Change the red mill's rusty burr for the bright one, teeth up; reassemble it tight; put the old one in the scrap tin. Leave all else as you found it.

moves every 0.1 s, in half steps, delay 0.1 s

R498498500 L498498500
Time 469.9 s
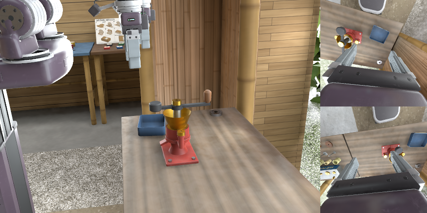C520 R480544460500600500481500598094e433436461 L482547542499600500482500598094e432441549

B503499494
B510495480
B520490462
B528486448
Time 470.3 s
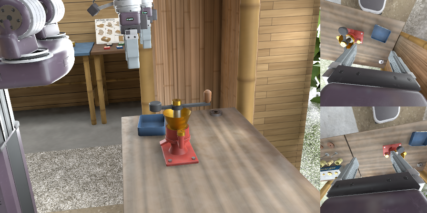C520 R480543457501600499485501599094e434436459 L485546539500600500486500599094e435441547

B531484440
B531484440
B527486448
L490496502 B520490463
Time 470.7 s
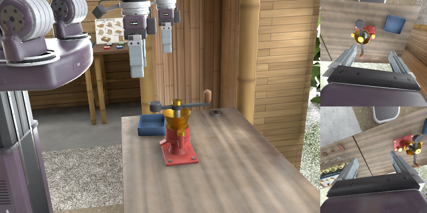C520 R487544433500600500503500600094e440436445 L507547513499600500504500600094e459441531

B510495481
hold
hold
hold
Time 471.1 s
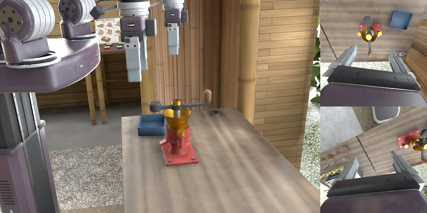C520 R485544430500600500507500600094e440435443 L508547509499600500508500600094e462441528

hold
hold
hold
hold
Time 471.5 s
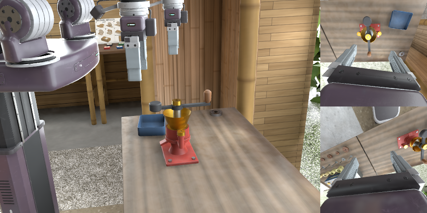C520 R486544430500600500507500600094e440436443 L509547509499600500507500600094e462441528

hold
hold
hold
R504502512500510500460 L504500516
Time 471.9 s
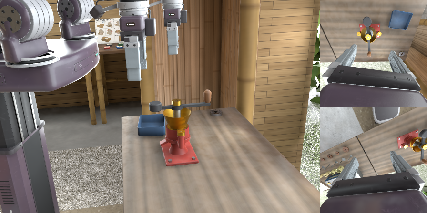C520 R486544430500600500507500600094e440436443 L508547509499600500507500600094e462441528

R508506526500524500460 L510500538
R514512552500546500463 L518498572
R520518576500566500500 L524498600
R528524598500586500500 L530498620
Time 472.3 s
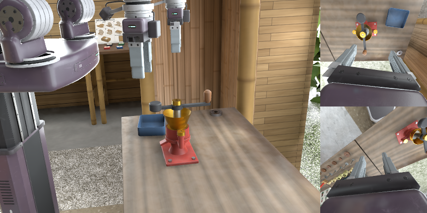C520 R489546440500600499537501593043e444437446 L513547522499600500507500600094e464441534

R532526610500600500500 L534498630
R534528614502604500500 L536498632
R534530616502606498500 L534498630
R534530614502606498500 L532498622
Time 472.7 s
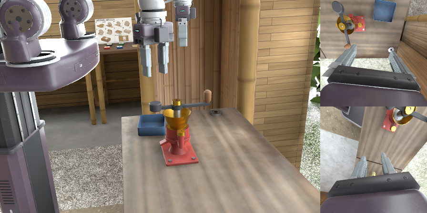C520 R497553463499600499590501543043e454442456 L520547549499600499507501600094e468443546

R534530614502606498500 L528498612
R536530614502606498500 L520498584
R536528612502604498500 L512498554
R530526602502594498500 L504498524
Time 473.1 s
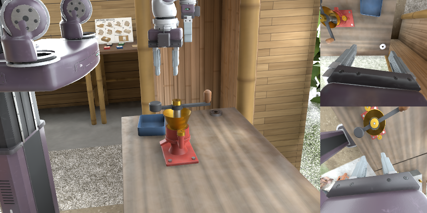C520 R504558484499600499597500477043e461448465 L525547566499600499507501600094e471446553

R524522584502580498500
R516516558502556498500
R510508536502534498500 L498496496502500500500
R504504516502516498500
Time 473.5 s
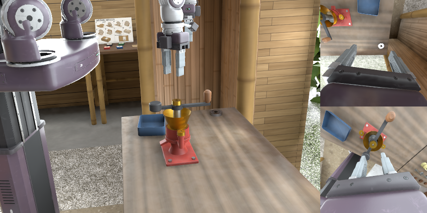C520 R509563501500600499572500431043e467456477 L526547568499600500507500600094e472447555

hold
hold
R498498498
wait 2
R498496496 L496496498
R496496496 L494496496
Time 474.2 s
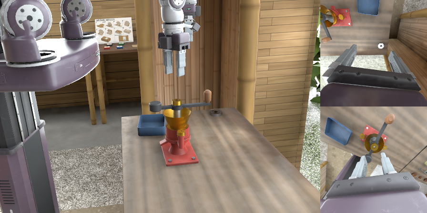C520 R509563502500600500571500430043e467457477 L526547568499600500507500600094e472447555

hold
hold
hold
R498500498
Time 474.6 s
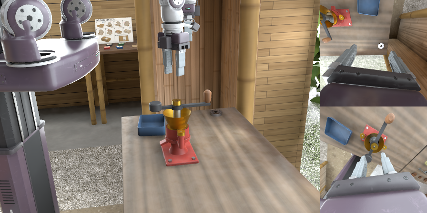C520 R509563502500600500571500430043e467456477 L525546568499600500507500600094e472447554

R498508498e502510500 L498508498e502510500
R498524498e502526500 L498524498e502526500
R498540498e504540500 L498540498e504540500
R498548498e506546502 L498548498e506544500
